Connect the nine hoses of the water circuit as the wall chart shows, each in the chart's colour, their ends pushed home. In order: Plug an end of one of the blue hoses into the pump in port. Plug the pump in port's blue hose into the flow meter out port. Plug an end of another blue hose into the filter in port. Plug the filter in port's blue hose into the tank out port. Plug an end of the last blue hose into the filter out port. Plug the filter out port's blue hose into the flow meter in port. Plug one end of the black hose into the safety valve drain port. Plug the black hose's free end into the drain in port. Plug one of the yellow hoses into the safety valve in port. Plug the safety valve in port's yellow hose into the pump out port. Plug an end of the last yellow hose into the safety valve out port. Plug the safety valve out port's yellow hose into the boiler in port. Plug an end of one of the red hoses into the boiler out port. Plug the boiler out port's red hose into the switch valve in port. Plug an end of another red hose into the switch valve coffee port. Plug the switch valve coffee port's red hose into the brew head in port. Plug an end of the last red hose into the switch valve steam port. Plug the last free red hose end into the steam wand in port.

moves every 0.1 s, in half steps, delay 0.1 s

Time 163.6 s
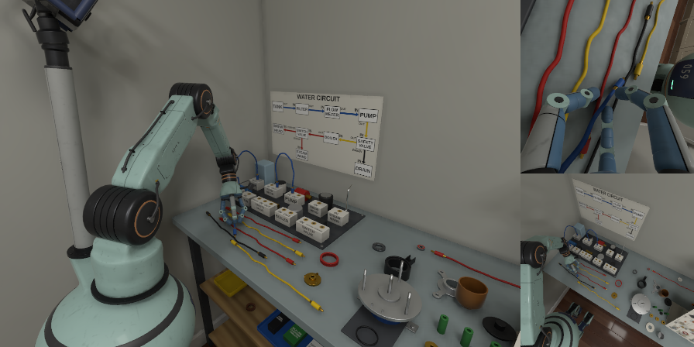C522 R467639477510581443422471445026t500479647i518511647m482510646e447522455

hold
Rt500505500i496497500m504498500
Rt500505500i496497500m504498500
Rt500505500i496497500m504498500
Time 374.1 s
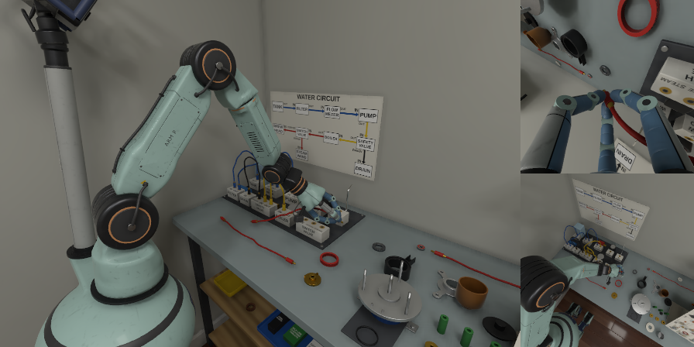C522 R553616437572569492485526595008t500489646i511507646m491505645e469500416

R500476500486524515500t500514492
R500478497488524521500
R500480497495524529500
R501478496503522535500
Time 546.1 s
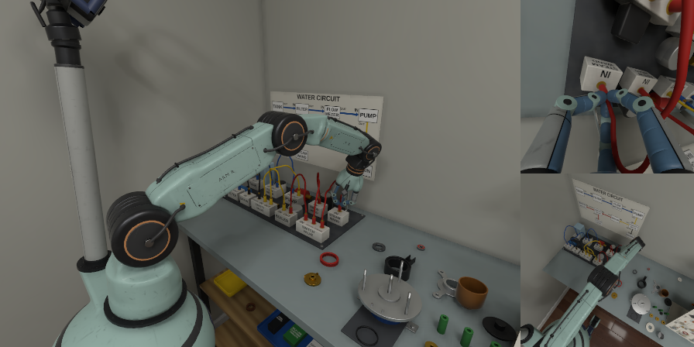C522 R569625478482594530451465580003t500490645i508503647m491504647e510540415

R499528502t500512494i481490487m521489487
R499534502t500512494i480490486m522488486
R499536502t500512493i479489485m523487485
R500530503t500513493i478489485m524486484
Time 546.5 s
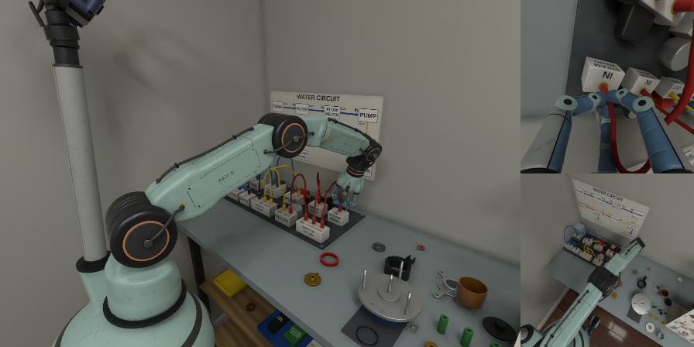C522 R569627478482594531451465580003t500492644i508503646m491505646e510541415

Ri477488483m524485483
Rt500514492i476487483m525485482
hold
R499532504
R499538504
R499540504
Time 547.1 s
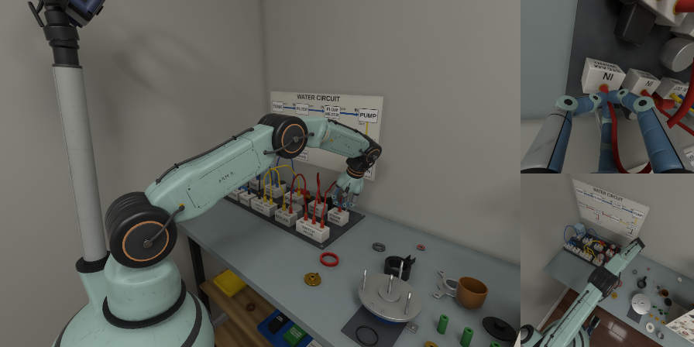C522 R569627478483594531451465580002t500493644i508504646m491506646e510541415

hold
R501530506
R499510504
R499498504t500510494i478488484m523484484
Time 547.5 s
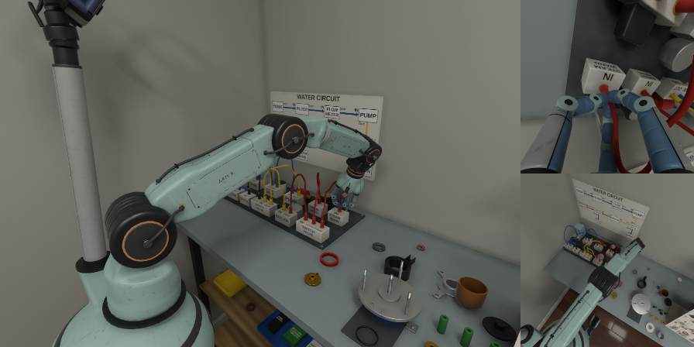C522 R569627478482593531451464580002t500494643i508504646m492507646e510542415

R500498503t500502498i488494492m512491492
R500500503t500492502i502503498m497500498
Rt500488503i508507500m491504500
Rt500487504i509508501m490506501
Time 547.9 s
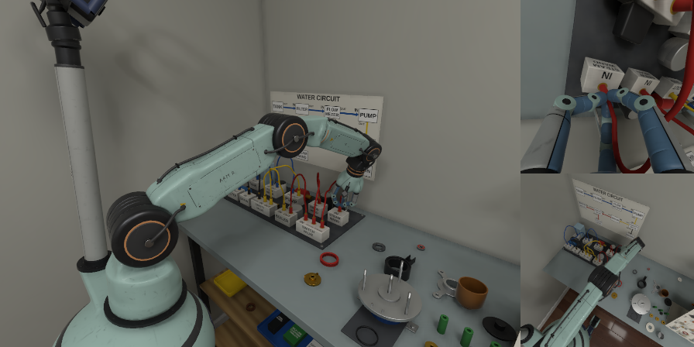C522 R569626478482594530451465580005t500490644i510503645m491505646e510541415

Ri508507502
Rt500497501i504503501m497502501
Ri501500500
R506496489t500501500i499499500
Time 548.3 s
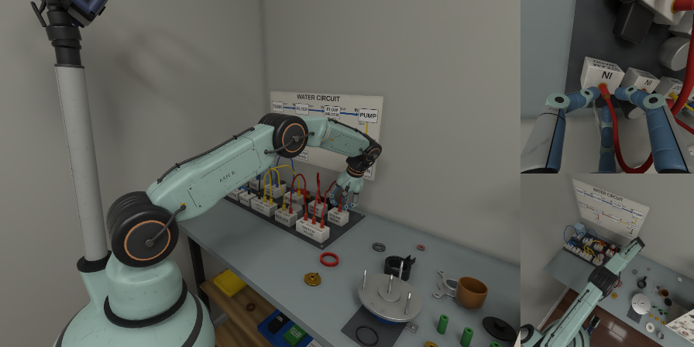C522 R569626478482594530451465580026t500479647i518511647m482510647e510541415

R517490471
R532484454
R547482445
R544486455
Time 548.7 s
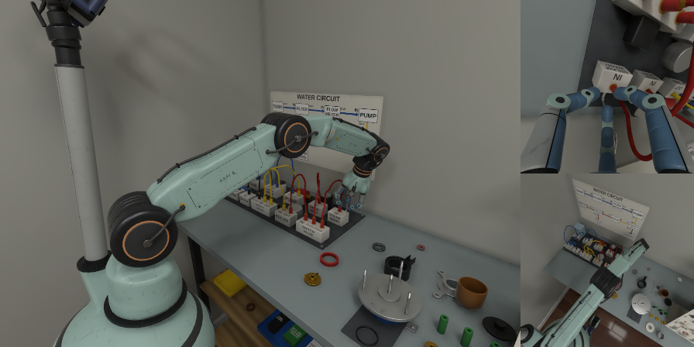C522 R574624471482594530451465580024t500480647i517510647m483510647e511540412

R524494478
hold
hold
hold
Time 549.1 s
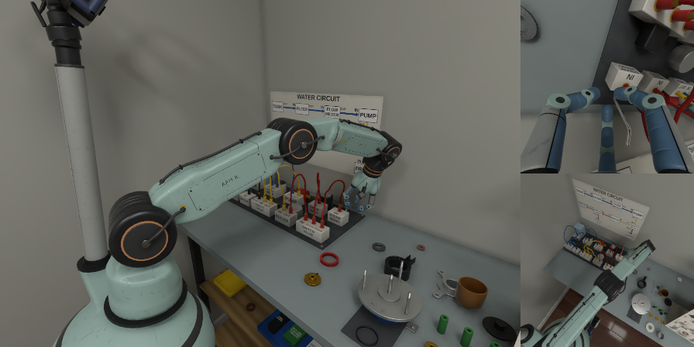C522 R578622467482594530451465580024t500480647i517510647m483510647e514543409

R505484494501496496500t500490500i509505500m491505500
R508466486499492492500t500478500i519511500m481511500
R508440473498484486500t500469500i527516500m473515500
R508418463499478482500t500477499
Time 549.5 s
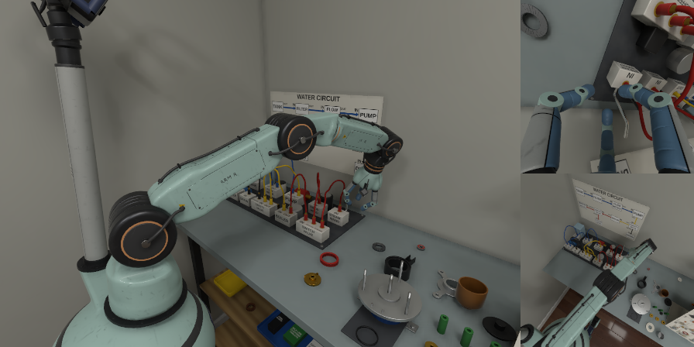C522 R579617465485594529446467578049t500466648i527516647m472516647e513540408

R488408456497472480500t500487499
R465416453494470485500
R442420451491468488500
R426428449490466490500
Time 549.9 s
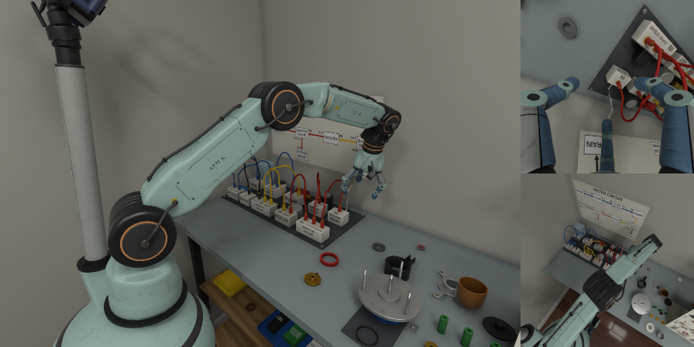C522 R576599455492597525428477565087t500448647i544526647m455525647e506521403

R417432447490464493500
R415438443490464493500
R416452436489464494500
R415464430488466496500
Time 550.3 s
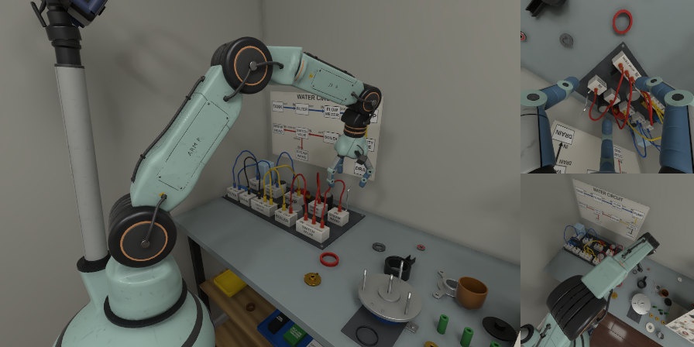C522 R558585443494598517412487545088t500448647i545526647m455526647e489501396

R414470425488466496500
R414472422490466497500
R412474421490466497500
R415476423490468497500
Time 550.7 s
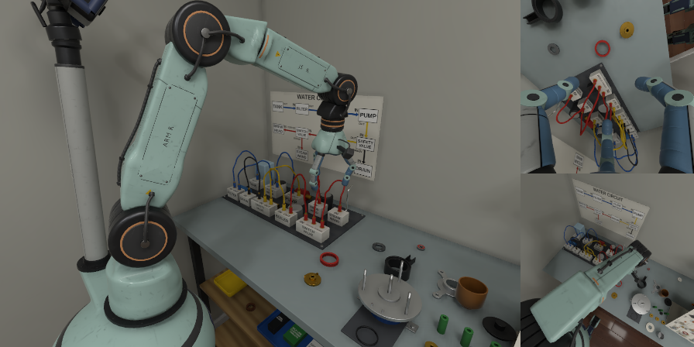C522 R540578427495600508403493522088t500448647i545526647m455526647e471487387

R418476426489468494500
R424476432492470494500
R442482448494478495500
R463490467495486496500
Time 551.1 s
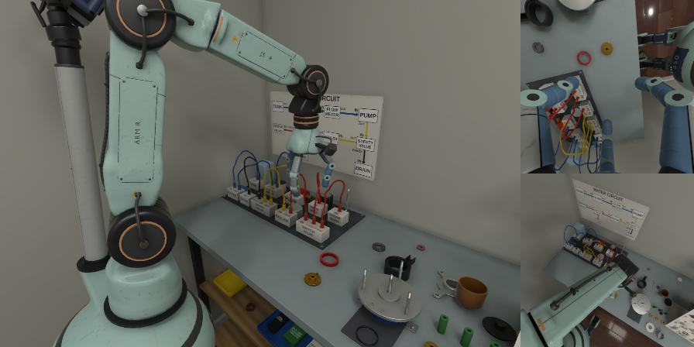C522 R523573411499600502400499500088t500448647i545526647m455526647e451480377

R484496485
hold
R500500500499500502500
hold
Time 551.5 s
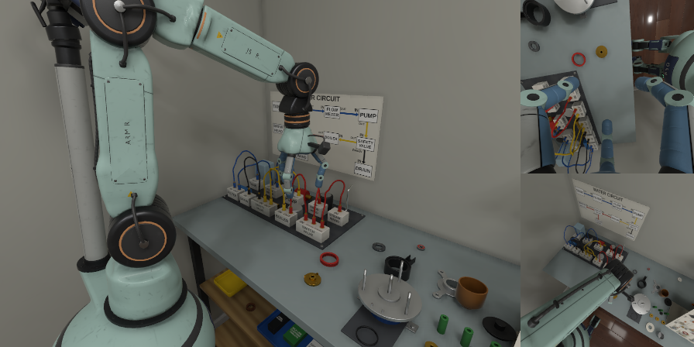C522 R519572408500600500400500496088t500448647i545526647m455526647e444479374

hold
hold
hold
hold
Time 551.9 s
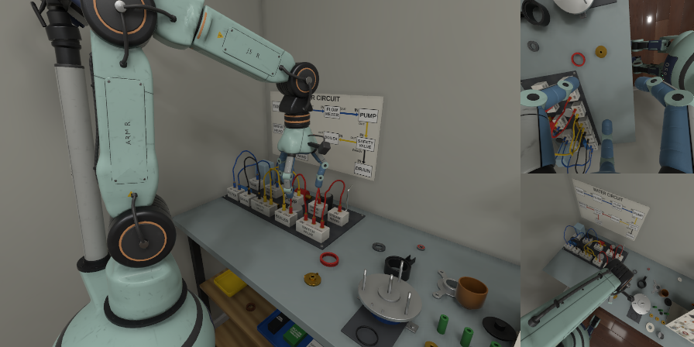C522 R519572408500600500400500495088t500448647i545526647m455526647e444479374

hold
hold
hold
hold
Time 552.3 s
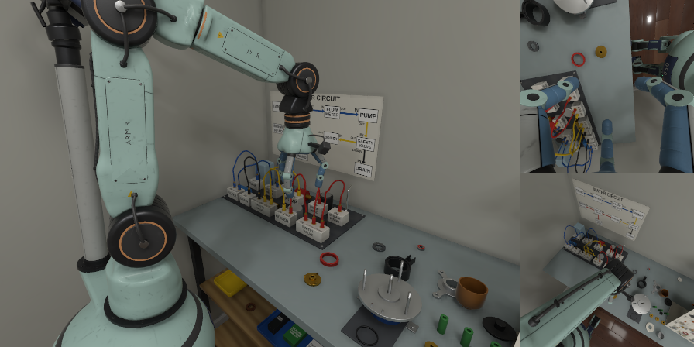C522 R519572408500600500400500496088t500448647i545526647m455526647e444479374

done
